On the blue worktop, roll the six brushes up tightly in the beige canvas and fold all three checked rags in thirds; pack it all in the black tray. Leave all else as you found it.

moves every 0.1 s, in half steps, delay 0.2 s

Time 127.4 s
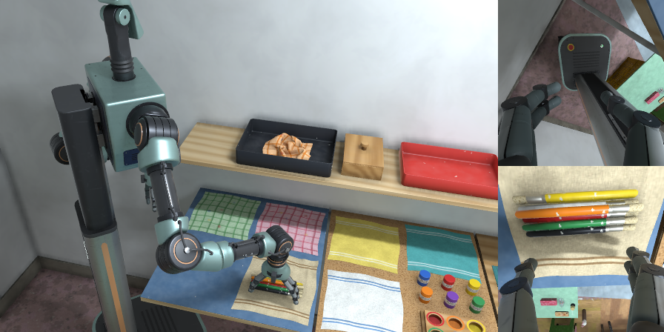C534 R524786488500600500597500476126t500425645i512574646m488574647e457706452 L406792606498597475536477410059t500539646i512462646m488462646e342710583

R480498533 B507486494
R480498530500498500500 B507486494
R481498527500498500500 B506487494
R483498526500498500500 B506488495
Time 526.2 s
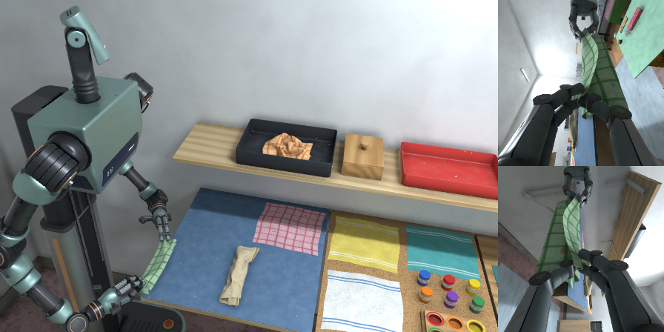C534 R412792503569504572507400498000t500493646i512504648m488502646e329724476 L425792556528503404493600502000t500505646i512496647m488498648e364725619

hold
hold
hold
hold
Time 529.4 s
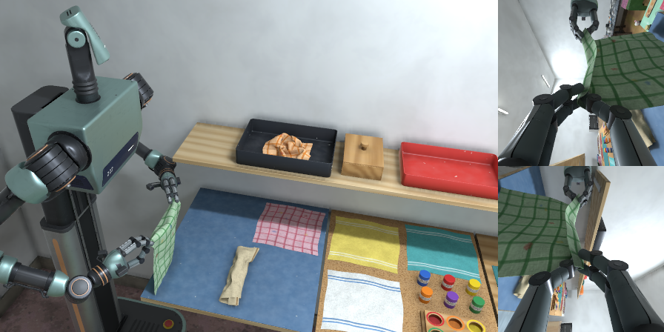C534 R425742500569494572488401503000t500493646i512504648m488501646e316706457 L438742553527493404513599497000t500505646i512496647m488498648e359708640

hold
hold
hold
hold
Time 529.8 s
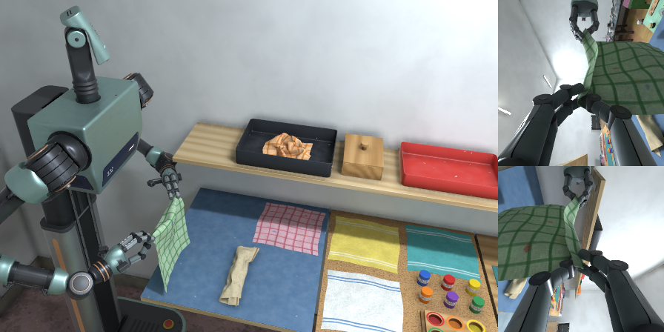C534 R426738500569493572487401503000t500493646i512504648m488501646e316705455 L438738553527493404513599496000t500505646i512497647m488498648e360707642

R502498499
hold
L502498499
R500500500
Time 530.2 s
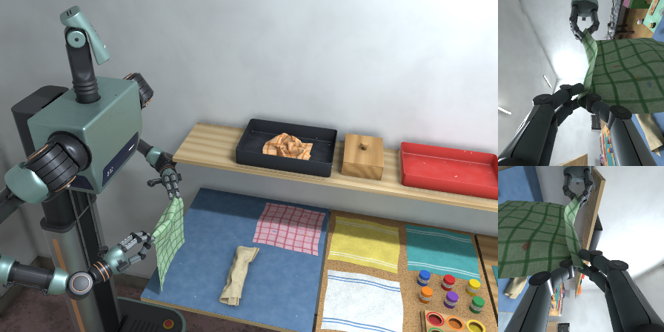C534 R426738500569493572487401503000t500493646i512504648m488501646e316705454 L438738553527492404513599496000t500505646i512497647m488498648e360707642

hold
hold
hold
hold
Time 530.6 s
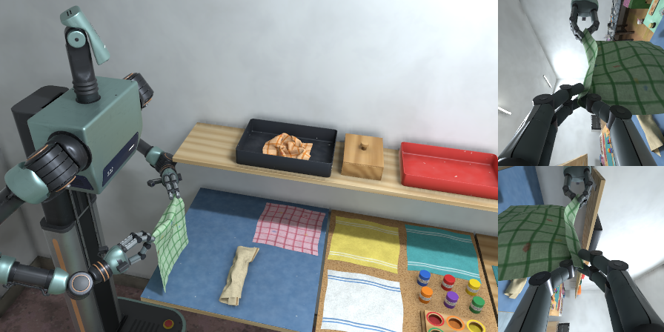C534 R426738500569493572487401503000t500493646i512504648m488501646e316705454 L438738553527492404513599496000t500505646i512497647m488498648e360707642

hold
hold
hold
hold
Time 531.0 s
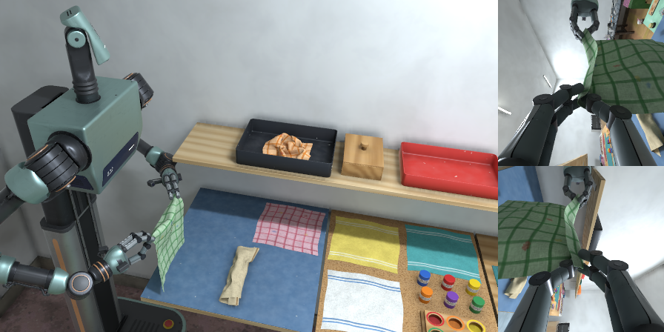C534 R426738500569493572487401503000t500493646i512504648m488501646e316705454 L438738553527492404513599496000t500505646i512497647m488498648e360707642

hold
hold
hold
hold
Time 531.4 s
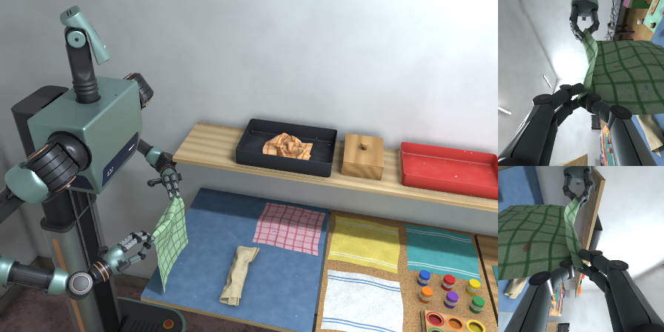C534 R426738500569493572487401503000t500493646i512504648m488501646e316705454 L438738553527492404513599496000t500505646i512497647m488498648e360707642

hold
hold
hold
hold
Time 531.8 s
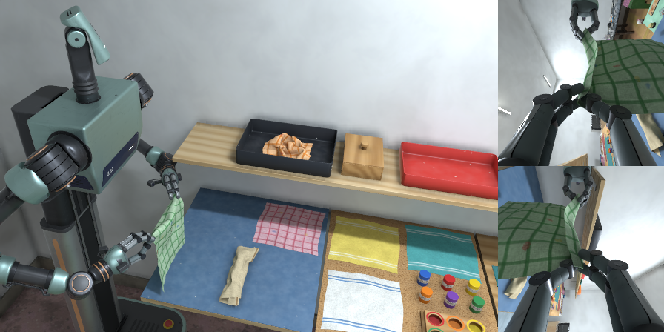C534 R426738500569493572487401503000t500493646i512504648m488501646e316705454 L438738553527492404513599496000t500505646i512497647m488498648e360707642

hold
hold
hold
R500500500 L500502500
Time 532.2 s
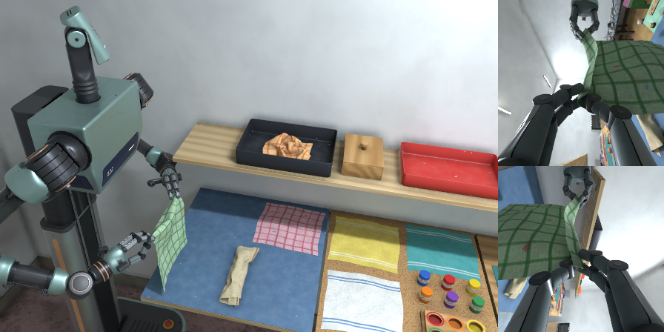C534 R426738500569493572487401503000t500493646i512504648m488501646e316705454 L438738553527492404513599496000t500505646i512497647m488498648e360707642

R497506502 L497506502
R492512502 L492512502
R489514502 L489514502
R488516503 L488516503
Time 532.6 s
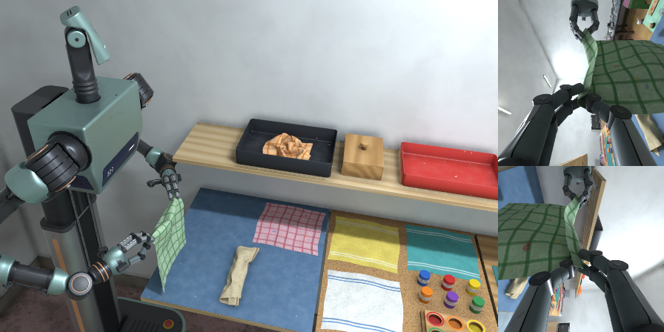C534 R425740500569493572487401503000t500493646i512504648m488501646e315705456 L438740553527492404513599496000t500505646i512497647m488498648e359707641

R484518505 L484518505
R482518506 L481518507501500502500
R480518505499500503500 L480518505
R478518506 L478518506502500503500
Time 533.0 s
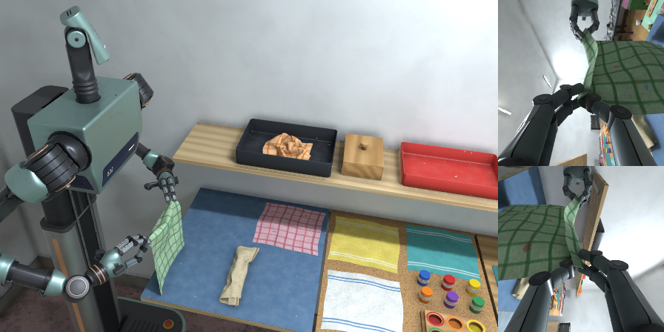C534 R421743501569493572487401503000t500493646i512504648m488501646e314705459 L434743554527493404513599496000t500505646i512497647m488498648e357707639

R475520505500500504500 L475520505
R475520505 L475520505502500503500
R473520506502500503500 L473520506500500504500
R472520507501500506500 L473520509500502504500
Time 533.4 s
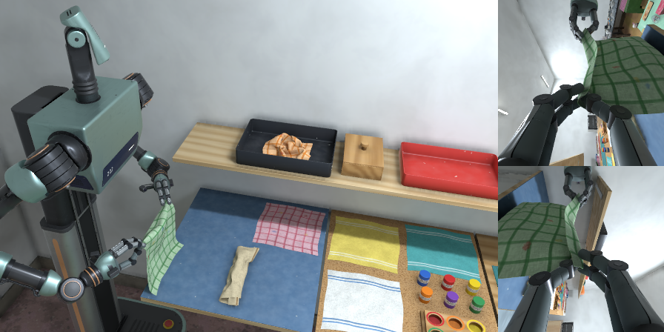C534 R416748502569495572489401503000t500493646i512504648m488501646e312703462 L429748555528495404511599497000t500505646i512496647m488498648e353705637

R472520507501498506500 L473520509501502506500
R474518508500498504500 L473520506503500505500
R476518507500500504500 L475518505502500503500
R478516506502500503500 L478516506500500504500
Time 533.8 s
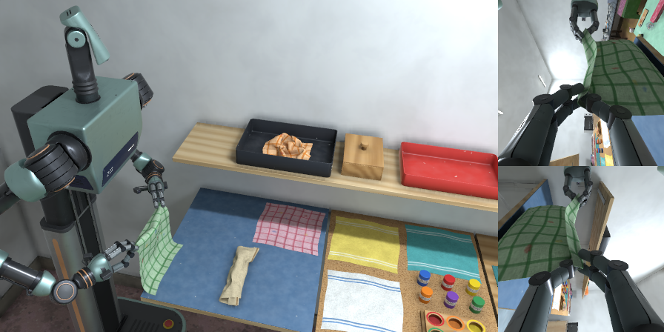C534 R409752504569497572493400502000t500493646i512504648m488501646e310702465 L422752557528496404507600498000t500505646i512496647m488498648e351703636

R481514504502500503500 L481514504
R486512504 L486512504501500502500
R488510503499500503500 L488510503
R489508502 L489508502501500502500
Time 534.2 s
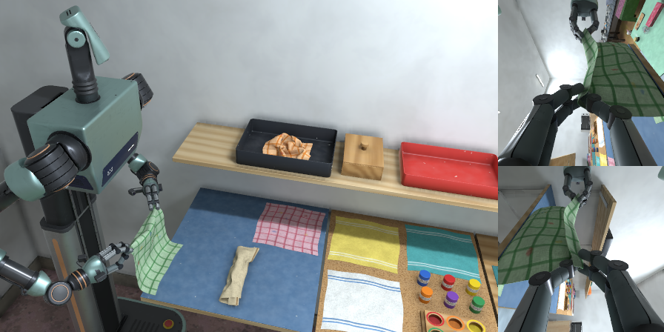C534 R405756505569497572495400501000t500493646i512504648m488501646e309701467 L418756558528497404505600499000t500505646i512496647m488498648e349702635

R492508502 L492508502
R494506501501500502500 L495506503
R498504501 L498502501
L500500500
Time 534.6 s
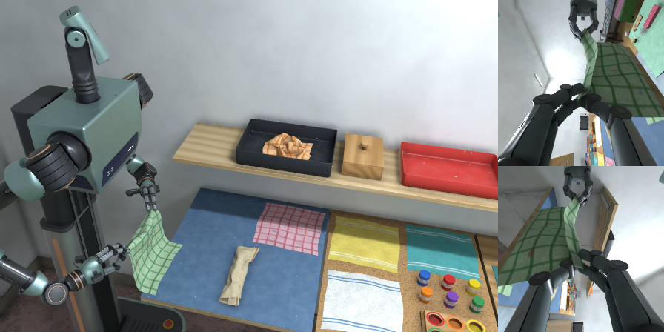C534 R403757505569498572497400501000t500493646i512504648m488501646e309700468 L415758558528498404504600499000t500505646i512496647m488498648e348701634

hold
hold
hold
hold
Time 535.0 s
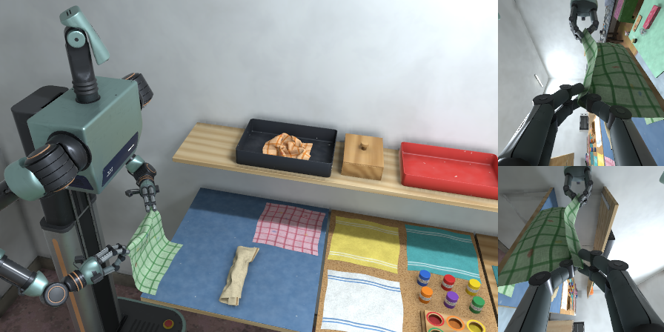C534 R402758505569498572497400501000t500493646i512504648m488501646e309700468 L415758558528498404504600499000t500505646i512496647m488498648e348701634

hold
hold
hold
R503508498502500503500 L504510500501500506500
R506520499502500508500 L506520499502500511500
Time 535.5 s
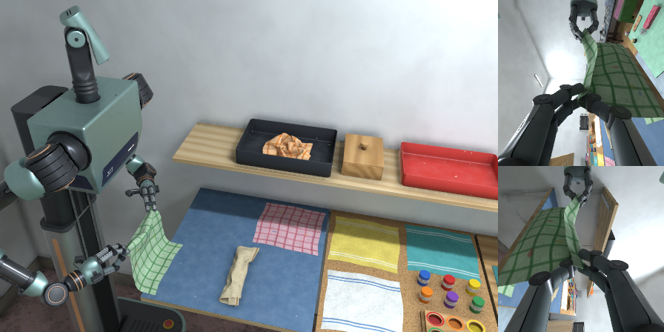C534 R402758505569498572497400501000t500493646i512504648m488501646e309700468 L415758558528498404504600499000t500505646i512496647m488498648e348701634

R508524498503500512500 L508522498502500511500
R508522498503500512500 L510522497504500511500
R508520498503500512500 L510522497505500513500
R511520498504500514500 L511520498504500514500
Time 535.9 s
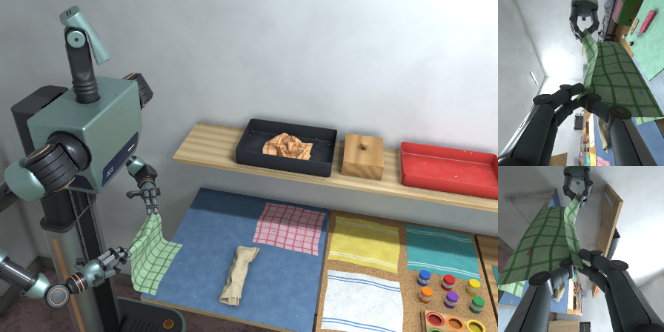C534 R403762505569502572504400499000t500493646i512504648m488501646e310703469 L417762558528502404496600501000t500505646i512496647m488498648e349704633

R512518497505500516500 L511518498504500514500
R512518497503500517500 L512518497505500516500
R514516496504500519500 L514516496504500519500
R516514495504500519500 L516516495505500520500
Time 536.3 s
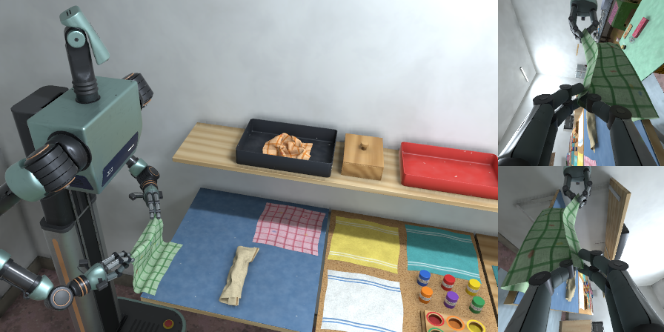C534 R406767505569508572515401496000t500493646i512504648m488501646e311705470 L419767558527508404485599504000t500505646i512496647m488498647e350706632

R516514495504500519500 L516514495507500519500
R516512495504500519500 L517512497506500518500
R516510495505500516500 L517510497503500517500
R519510496504500514500 L519508496502500515500
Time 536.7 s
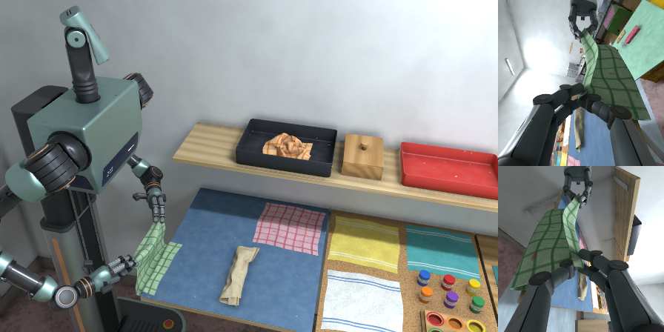C534 R409770504567515573529405493000t500493646i512504648m488501646e313707468 L422770557526515405471595507000t500505646i512496647m488498647e352708632

R520508495504500514500 L520506495504500514500
R522504494503500512500 L522506494504500511500
R525504495502500511500 L524504493503500510500
R528502493502500508500 L528502493502500508500
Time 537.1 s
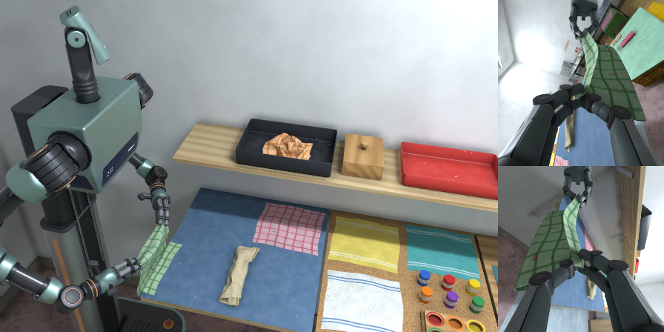C534 R413772503565520573538408491000t500493646i512504648m488501646e315709467 L426772556524520405462592510000t500505646i512496647m488498647e354710632

R528500493502500508500 L528502493502500508500
R528502493501500506500 L528502493501500506500
R528504493501500506500 L528504493501500506500
R527506494501500506500 L527506494501500506500
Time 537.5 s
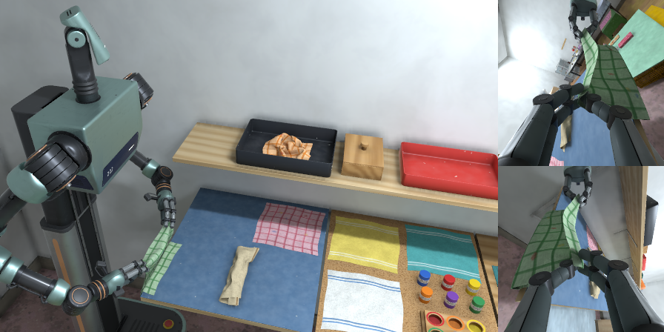C534 R419773501564523574544411490000t500493646i512504648m488501646e318712466 L431773554522522405457589511000t500505646i512496647m488498647e358714631

R527508494501500506500 L527508494501500506500
R527510494501500506500 L527510494501500506500
R520512495 L520510495
R514512496501502502500 L514512496501500502500
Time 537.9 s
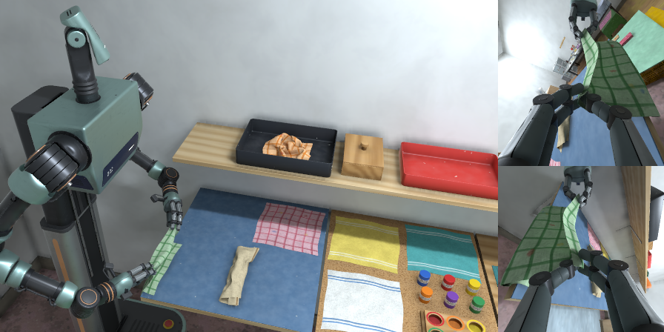C534 R424775500563525574548413489000t500493646i512504648m488501646e322717466 L437775553521524405452587512000t500505646i512496647m488498647e362718630

R508512498 L508514498
R504514500 L504514500
R503516501499500498500 L503516501499500498500
R500516500 L500516500
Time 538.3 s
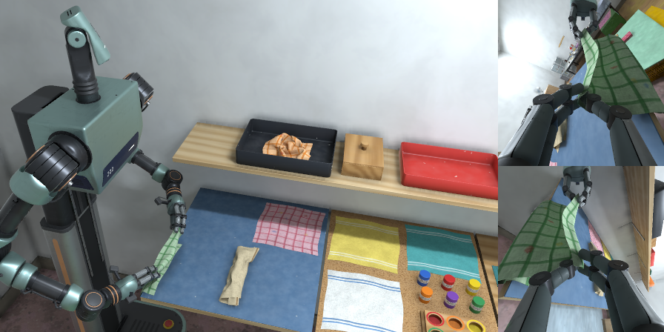C534 R426778499563525573548413488000t500493646i512504648m488501646e325719468 L439778552521525405452587512000t500505646i512496647m488498647e364720628

R496516500498498497500 L496514500500500496500
R492514502 L489514502
R486512504500500496500 L484514505500500496500
R480512505499502494500 L482512506500500496500
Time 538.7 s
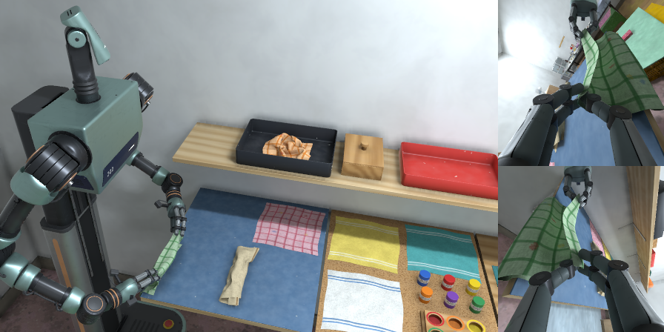C534 R426781500563524574546412489000t500493646i512504648m488501646e326721469 L438781553522524405454588511000t500505646i512496647m488498647e364721626

R480512505499500494500 L480510505500500496500
R480510505499500494500 L480510505499500494500
R480508505499500494500 L481508504498500492500
R480508505499500494500 L482508506499500494500
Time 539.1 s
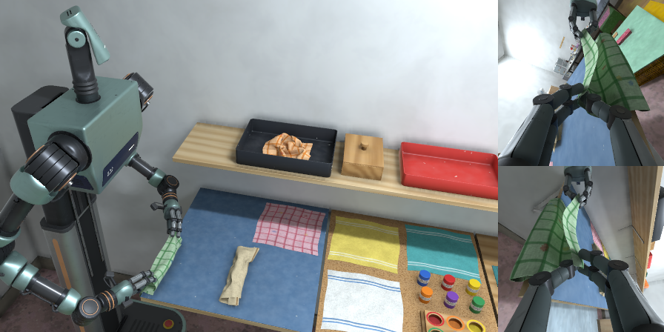C534 R421784501564522573542410490000t500493646i512504648m488501646e325720471 L434784554523522405458590511000t500505646i512496647m488498647e362720625

L489504504498500497500
hold
R500500500 L500500500
hold
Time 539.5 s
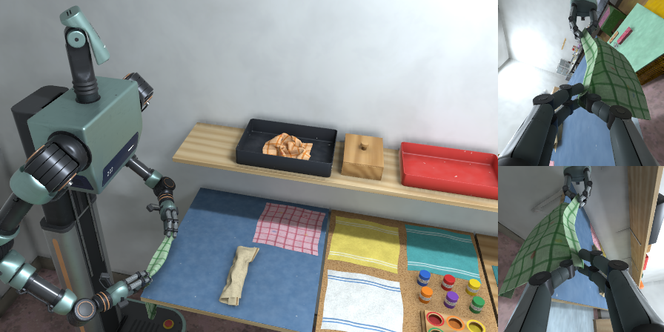C534 R419785501565520573539409490000t500493646i512504648m488501646e324719472 L431785555523520405461592510000t500505646i512496647m488498647e361720625

hold
hold
hold
hold
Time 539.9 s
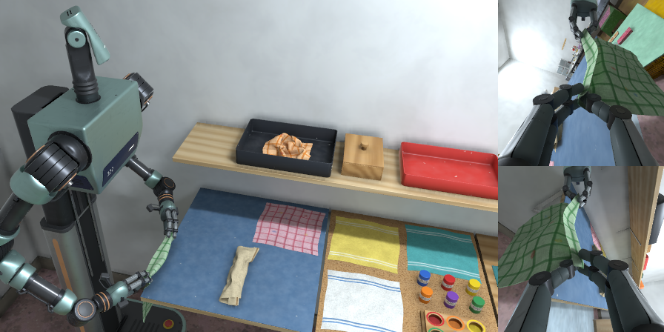C534 R418785501565520573540409490000t500493646i512504648m488501646e324719472 L431785555523520405461591510000t500505646i512496647m488498647e361720625

hold
hold
hold
hold
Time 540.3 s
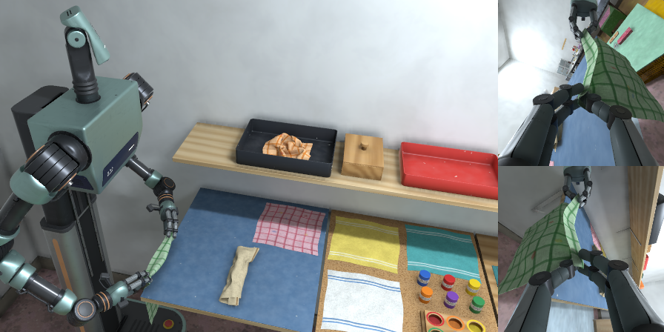C534 R418785501565520573540409490000t500493646i512504648m488501646e324719472 L431785555523520405461591510000t500505646i512496647m488498647e361720625

hold
hold
hold
hold
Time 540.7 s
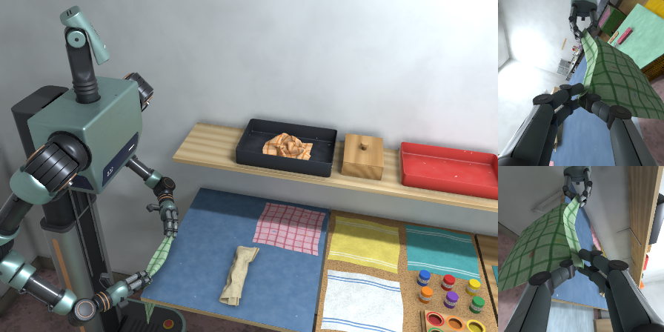C534 R418785501565520573540409490000t500493646i512504648m488501646e324719472 L431785555523520405461591510000t500505646i512496647m488498647e361720625

hold
hold
hold
hold
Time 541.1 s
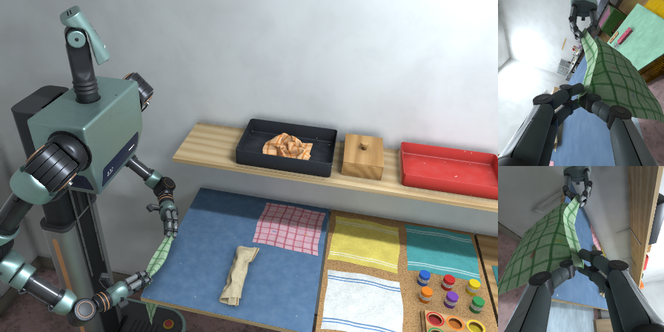C534 R418785501565520573540409490000t500493646i512504648m488501646e324719472 L431785555523520405461591510000t500505646i512496647m488498647e361720625

hold
hold
hold
R500488500499500494500 L502490499500500496500
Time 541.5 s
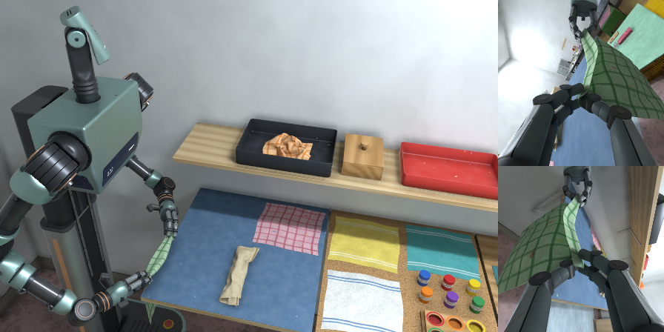C534 R418785501565520573540409490000t500493646i512504648m488501646e324719472 L431785555523520405461591510000t500505646i512496647m488498647e361720625

R502478499496500489500 L502478499498500489500
R502472499496500486500 L500472500496500486500
R503470501496500486500 L502470499496500486500
R503466501496500486500 L502466499496500486500
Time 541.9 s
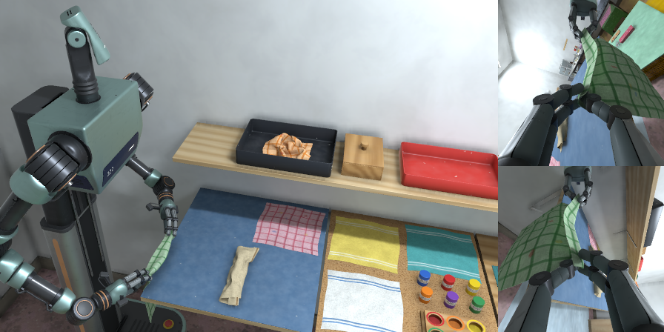C534 R419781501566517573533406492000t500493646i512504648m488501646e322718471 L432781554525517405467594509000t500505646i512496647m488498647e360719626

R503462501497500483500 L503462501495500484500
R503458498497500483500 L504458500494500482500
R505454497496500481500 L505454497494500482500
R506452499496500481500 L505450497494500482500
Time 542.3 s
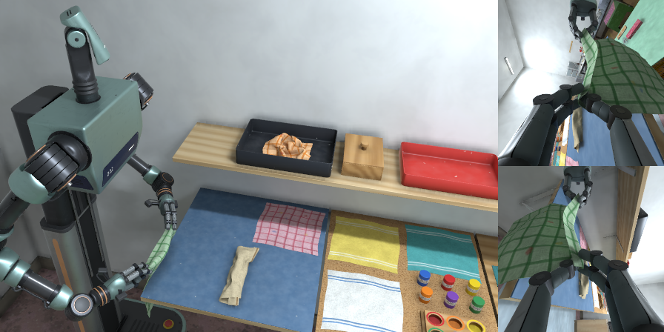C534 R419773501568511572522403495000t500493646i512504648m488501646e320715469 L432773554526511404478597506000t500505646i512497647m488498647e358716629

R506452499497500483500 L506450499494500482500
R506454499495500484500 L507454500495500484500
R509454499495500484500 L511456498495500484500
R512454497498500485500 L511456496495500484500
